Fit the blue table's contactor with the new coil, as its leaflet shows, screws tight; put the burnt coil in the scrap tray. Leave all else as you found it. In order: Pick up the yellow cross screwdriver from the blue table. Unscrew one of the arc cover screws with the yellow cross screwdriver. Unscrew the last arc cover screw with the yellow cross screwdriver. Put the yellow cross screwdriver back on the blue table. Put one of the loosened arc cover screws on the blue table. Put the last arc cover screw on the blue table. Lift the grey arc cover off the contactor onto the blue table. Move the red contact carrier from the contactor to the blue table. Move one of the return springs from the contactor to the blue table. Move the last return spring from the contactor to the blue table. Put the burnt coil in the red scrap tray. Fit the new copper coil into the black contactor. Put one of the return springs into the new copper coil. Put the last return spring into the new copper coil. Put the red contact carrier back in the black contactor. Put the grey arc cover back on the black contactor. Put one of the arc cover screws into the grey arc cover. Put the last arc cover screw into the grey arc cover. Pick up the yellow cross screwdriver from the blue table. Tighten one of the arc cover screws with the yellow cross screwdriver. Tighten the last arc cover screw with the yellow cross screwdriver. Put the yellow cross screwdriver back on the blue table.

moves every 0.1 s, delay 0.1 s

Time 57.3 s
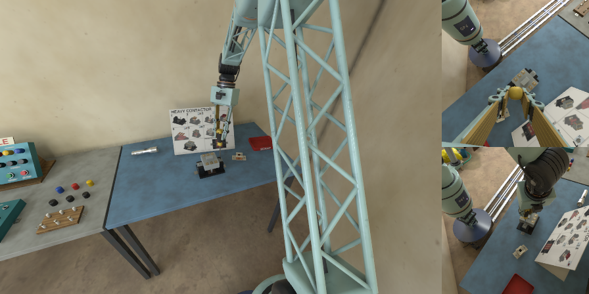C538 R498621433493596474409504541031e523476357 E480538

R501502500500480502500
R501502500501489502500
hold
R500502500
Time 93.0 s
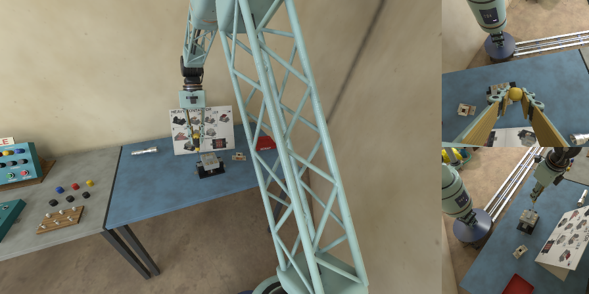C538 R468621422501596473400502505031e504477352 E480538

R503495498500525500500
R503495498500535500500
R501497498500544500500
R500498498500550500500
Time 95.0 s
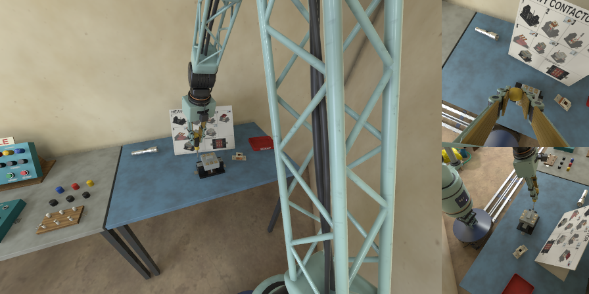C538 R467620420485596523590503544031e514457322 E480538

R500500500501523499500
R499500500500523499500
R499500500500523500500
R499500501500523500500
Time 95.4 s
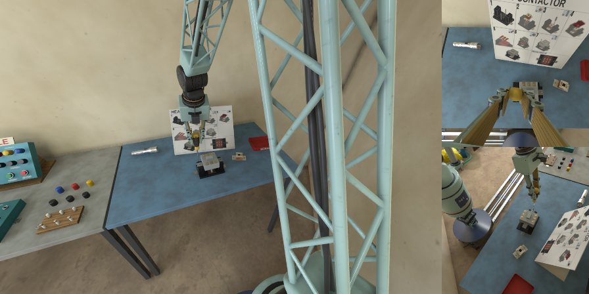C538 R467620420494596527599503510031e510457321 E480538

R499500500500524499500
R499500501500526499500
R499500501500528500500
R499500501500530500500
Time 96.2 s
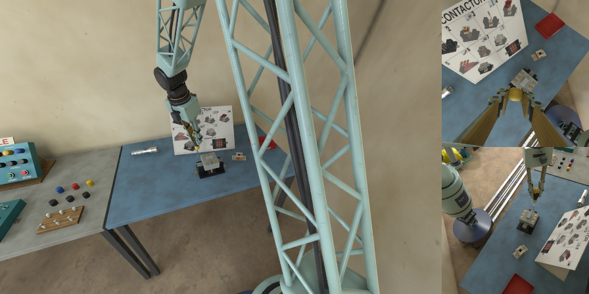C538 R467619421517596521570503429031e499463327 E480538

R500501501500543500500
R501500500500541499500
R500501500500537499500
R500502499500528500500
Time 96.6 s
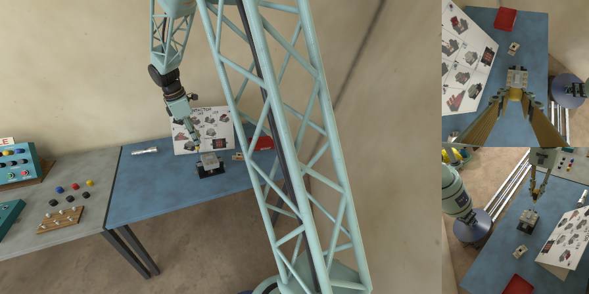C538 R467619421527596505508503400031e494469335 E480538

R500502499500519500500
R501503499500510500500
R500505498
R500504498500494500500
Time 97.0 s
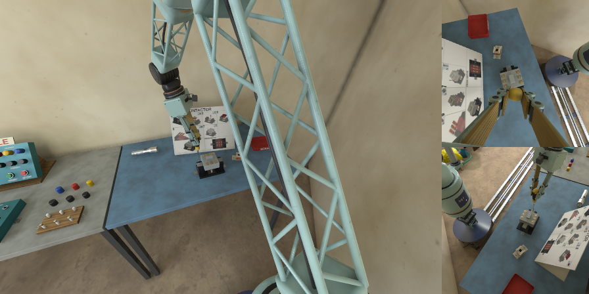C538 R467621421527596500489503401031e493472339 E480538

R501502498500486500500
R501502498500476500500
R502502498499467500500
R502502499499461499500
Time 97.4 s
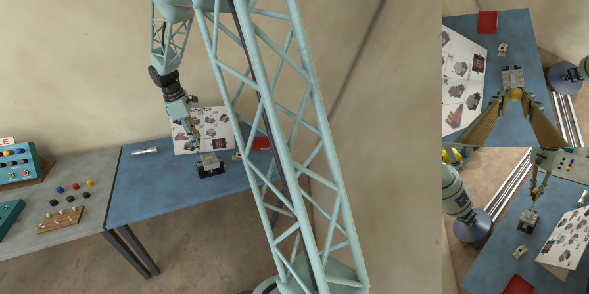C538 R467621420526596508517504402031e495467333 E480538

R502502499499458499500
R502502500498459499500
R502502501498462499500
R502502501498464498500
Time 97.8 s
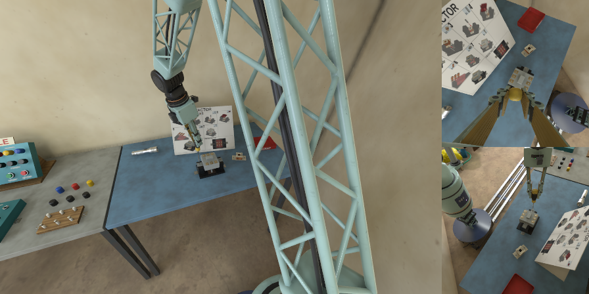C538 R468621420515596523572505431031e502461325 E480538

R501502501499467498500
R501502501499469497500
R500502501499472497500
R500502501500474498500
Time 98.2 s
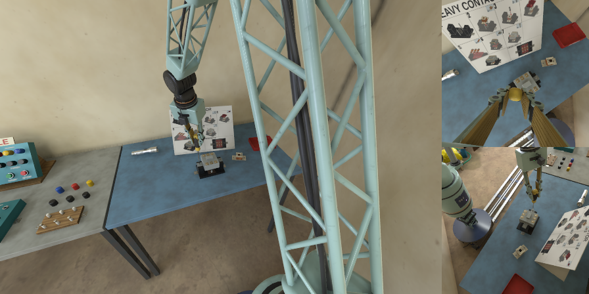C538 R468621420503596527597504474031e507458322 E480538

R501502500500475498500
R501502501500476498500
R501502501500477498500
R501502501500478498500
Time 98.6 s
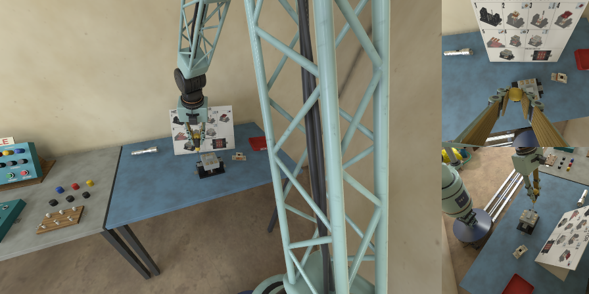C538 R468621420493596527599504513031e512457322 E480538

R501502501500479498500
R501502501500479498500
R501502501501478498500
R500502501501477498500
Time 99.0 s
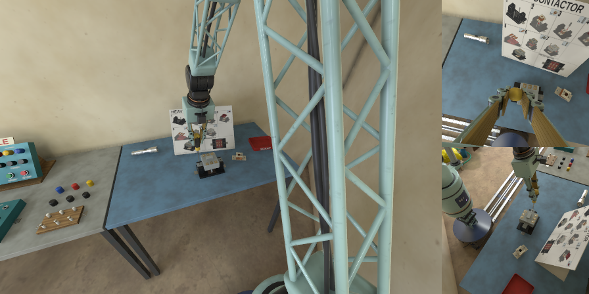C538 R468621421484596523589504545031e515458324 E480538

R500502501501477498500
R500502502501477498500
R501502501501475498500
R500502502501473498500
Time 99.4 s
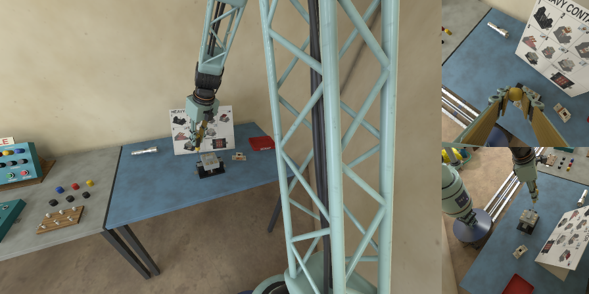C538 R468621421477596516567504574031e517459328 E480538

R500502502502472499500
R500502502502469499500
R499502502502466499500
R498502502502464499500
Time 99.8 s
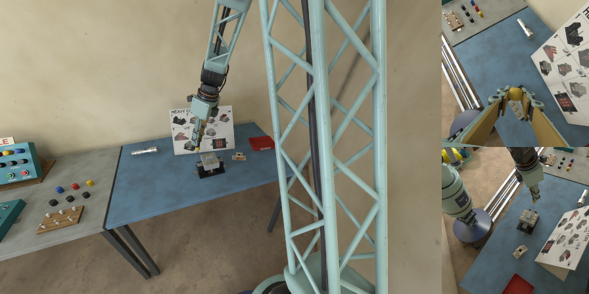C538 R468621422472596503527505596031e518463335 E480538

R498502501503461499500
R498502502503458499500
R497502502503454500500
R497502501503452501500
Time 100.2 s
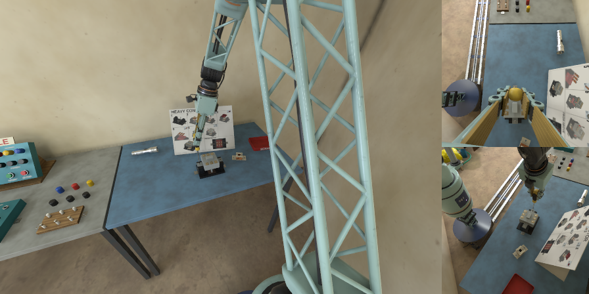C538 R468621422476596486465505594031e515469345 E480538

R497502500503450501500
R497502499503449501500
R498502499502453501500
R499502499502460502500
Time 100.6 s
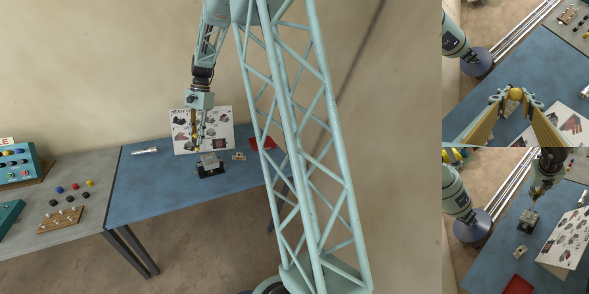C538 R467621422492596473410504543031e507476352 E480538

R501502499502470502500
R501502499501480502500
R501502501501489501500
hold
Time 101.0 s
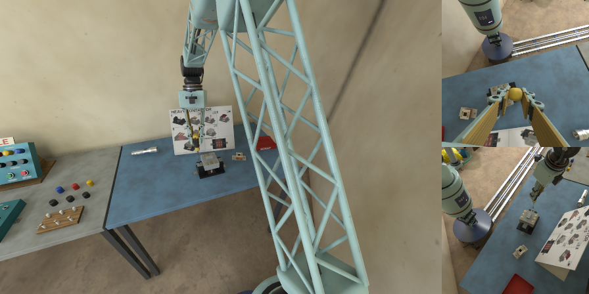C538 R467621421502596473400503503031e504477352 E480538

R500502500501500500500
hold
hold
R501500500501506500500
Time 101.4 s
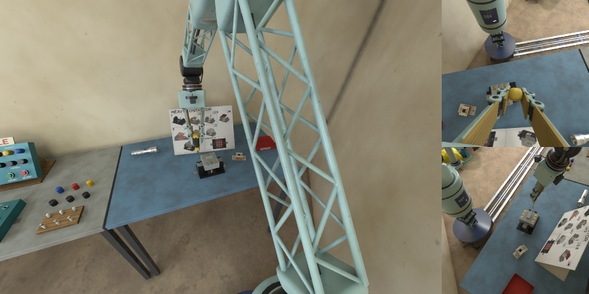C538 R467621422502596473400503502031e504477352 E480538

R502497500500513500500
R503495499500523500500
R502495498500532499500
R502497497500541499500
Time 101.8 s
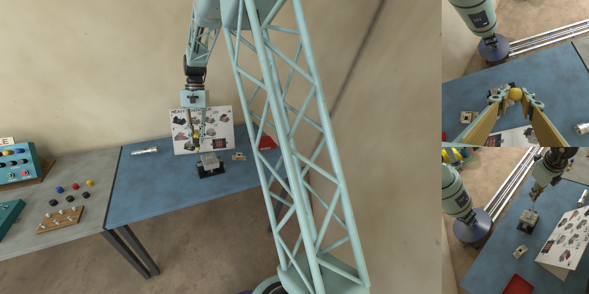C538 R468620421493596473406503534031e508474350 E480538

R500499498500549500500
R500499499500551501500
R499498498501549501500
R499498499501547500500
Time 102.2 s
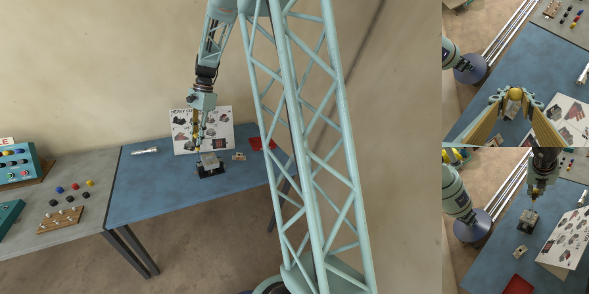C538 R468620420478596483447503585031e516468343 E480538

R499498499501545500500
R499499500500542500500
R499499499500538500500
R499499500500536499500
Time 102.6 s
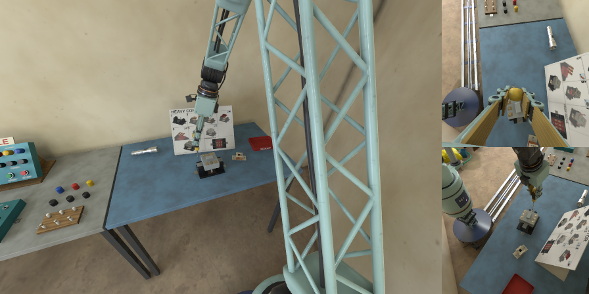C538 R468620420472596500512503599031e518462333 E480538

R499499500501534499500
R499499500500531499500
R499500500500529500500
R499500501500526500500
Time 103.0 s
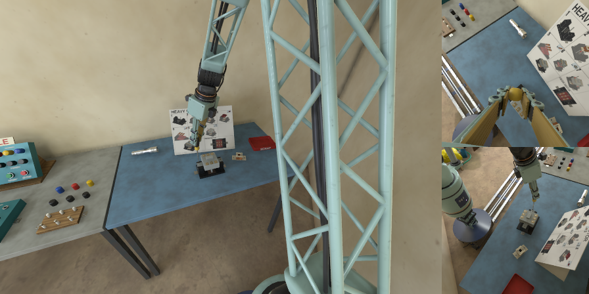C538 R467619420476596514559503581031e517458326 E480538

R500499500500525499500
R500499500500524499500
R499500500500523500500
R500500500500522500500
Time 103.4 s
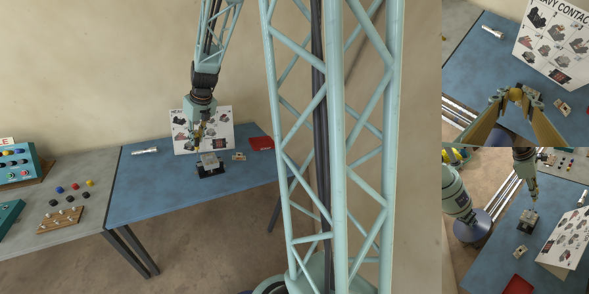C538 R467619420483596522585503553031e515457323 E480538

R500500500500522499500
R500499500500523499500
R499500501500523499500
R499500500500523500500
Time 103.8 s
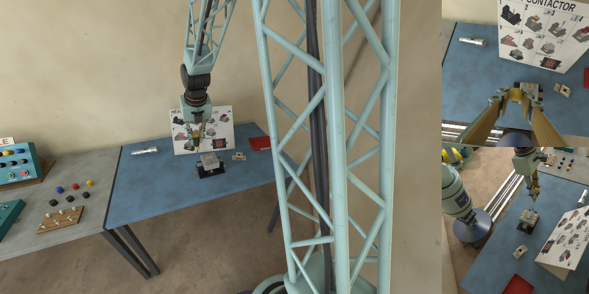C538 R467619420492596526598503521031e511457321 E480538

R499500500501523500500
R499500500501524500500
R499500501500525499500
R499500502500527499500
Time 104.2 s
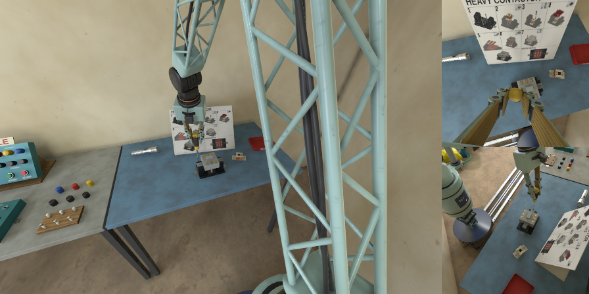C538 R467619421501596528599504484031e507458321 E480538

R499500501500529500500
R500500501500532500500
R500500501500535500500
R500501502500537499500
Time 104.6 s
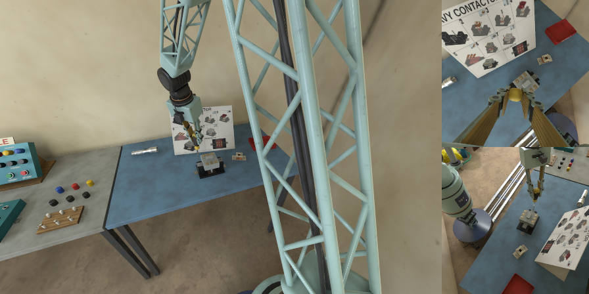C538 R467619421513596524581504441031e501462325 E480538

R500500502500539499500
R500500501500542500500
R501501500500541500500
R501501499500538500500
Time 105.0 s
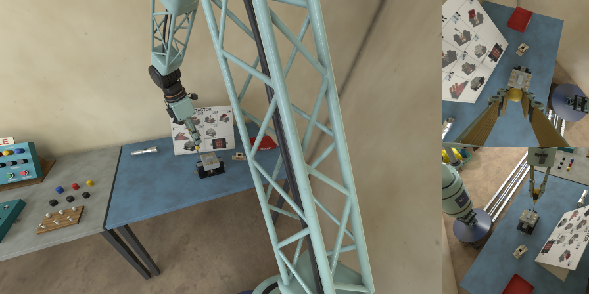C538 R467619422525596512532503405031e496467333 E480538

R500501499500530500500
R500502499499521500500
R500504499500512500500
R500505499
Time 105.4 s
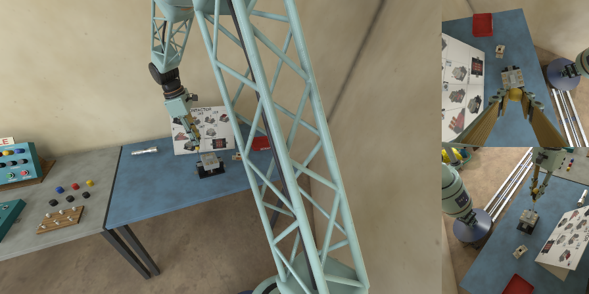C538 R467620421527596500491503400031e494471338 E480538

R500504498500496500500
R500503498500488500500
R501502497500478500500
R502502498500469500500
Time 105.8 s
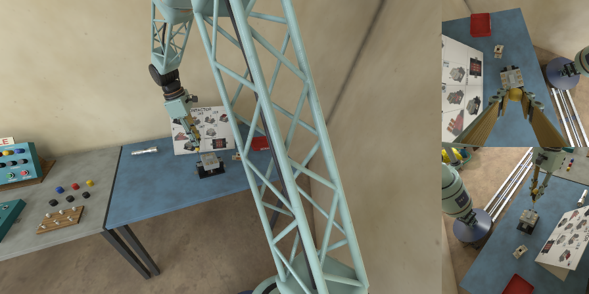C538 R467621420527596504502504400031e494469335 E480538

R502502499499462500500
R502502500498458499500
R502502501498458499500
R502502501498461499500
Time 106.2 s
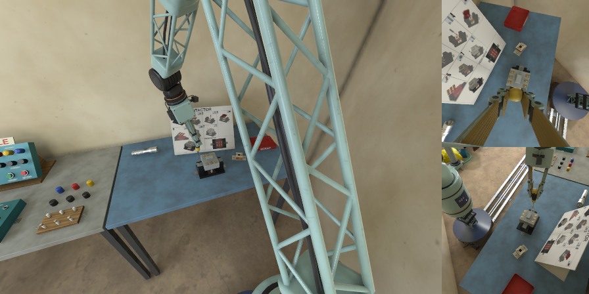C538 R468621420520596520558505419031e500463326 E480538

R502502501499463498500
R501502501499466498500
R501502501499469498500
R500502501499471498500
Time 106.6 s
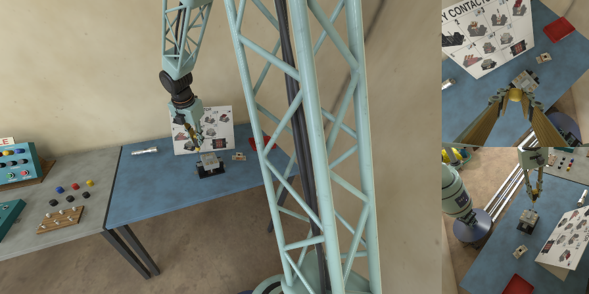C538 R468621420505596527594504466031e506459322 E480538

R501502500500473498500
R500502501500475498500
R500502501500476498500
R501502501500477499500
